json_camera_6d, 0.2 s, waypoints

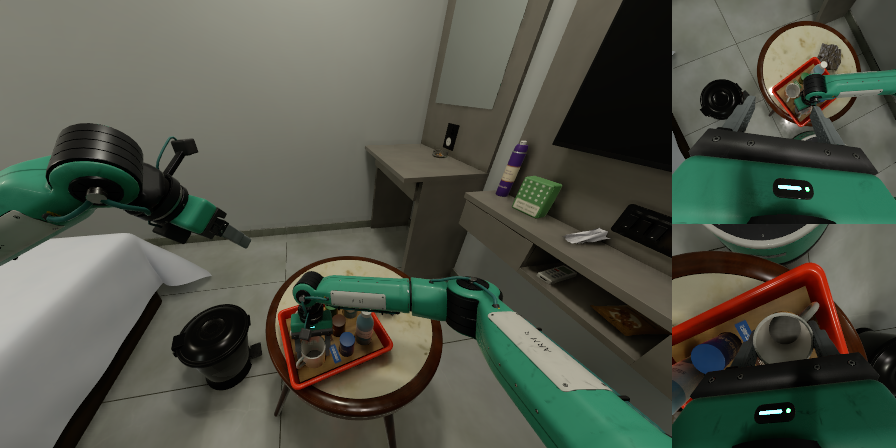R -65 369 646, 2 96 28, -99 6 -13, 70. L -214 22 436, 25 42 87, 90 23 -36, 82. Base. Head 0 32. Camera 1184, 0 -85 -53
{"right": {"position": [-0.065, 0.369, 0.646], "rotation": [0.144, 0.275, -0.950, -0.989, 0.060, -0.132], "gripper": 0.070}, "left": {"position": [-0.214, 0.022, 0.436], "rotation": [0.350, -0.880, 0.322, 0.904, 0.226, -0.363], "gripper": 0.082}, "base": [0.000, 0.000, 0.000], "head": [-0.001, 0.551]}

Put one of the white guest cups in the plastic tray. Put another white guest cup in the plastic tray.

{"right": {"position": [-0.067, 0.370, 0.648], "rotation": [0.146, 0.273, -0.951, -0.989, 0.056, -0.136], "gripper": 0.060}, "left": {"position": [-0.214, 0.022, 0.436], "rotation": [0.349, -0.880, 0.322, 0.904, 0.226, -0.363], "gripper": 0.082}, "base": [0.000, 0.000, 0.000], "head": [0.000, 0.551]}
